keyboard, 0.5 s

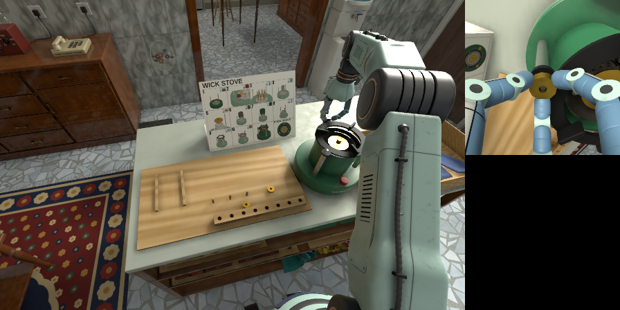R 363 503 618, -1 100 -1, 9 -1 -100, 21, tips 0 -18 146, 16 9 147, -16 9 147. Base. Head -12 50. Camera 1534, 0 77 64, 100 0 0

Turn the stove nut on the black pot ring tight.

> a1 e3 z10 thumb 0 -14 4 index 18 8 6 middle -16 8 6
